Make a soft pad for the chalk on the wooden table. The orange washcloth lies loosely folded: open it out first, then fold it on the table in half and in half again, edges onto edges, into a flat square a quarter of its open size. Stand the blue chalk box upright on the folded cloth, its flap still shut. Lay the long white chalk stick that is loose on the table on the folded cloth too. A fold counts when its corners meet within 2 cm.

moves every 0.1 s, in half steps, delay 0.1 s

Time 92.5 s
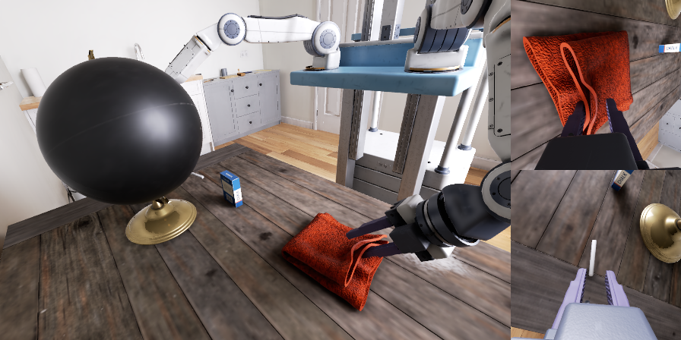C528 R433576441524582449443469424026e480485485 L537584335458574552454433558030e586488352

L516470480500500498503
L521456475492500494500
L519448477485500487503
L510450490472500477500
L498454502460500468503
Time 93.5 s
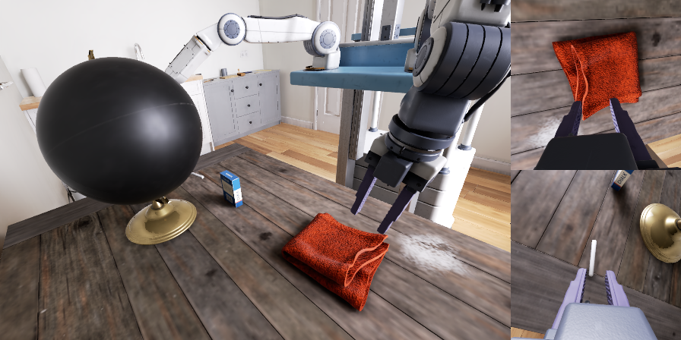C528 R433576441524582449443469424026e479485485 L540566333488598515438481576039e578456369

hold
hold
hold
hold
hold
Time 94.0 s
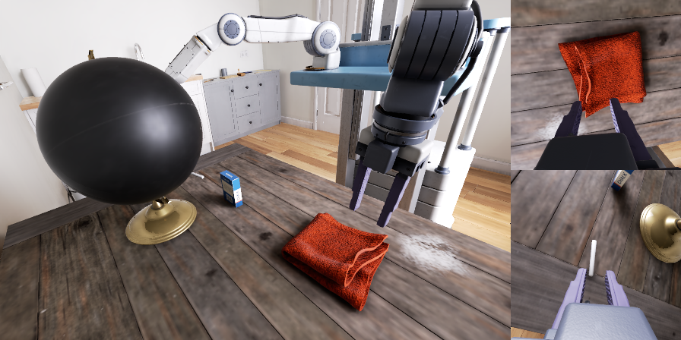C528 R433576441524582449443469424026e479485485 L539565333491599510438486577039e577454371

hold
L502500500
hold
hold
hold
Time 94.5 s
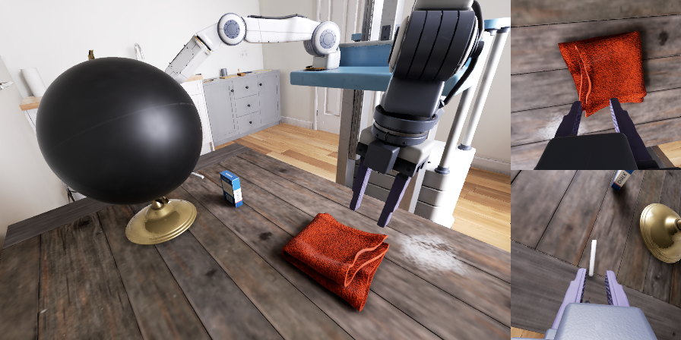C528 R433576441524582449443469424026e480485485 L540565333491599511438486577039e577454371

L482498518496514501503
L460496540493530504500
L432494564489548507500
L419492576488560509500
L410492584486568509500
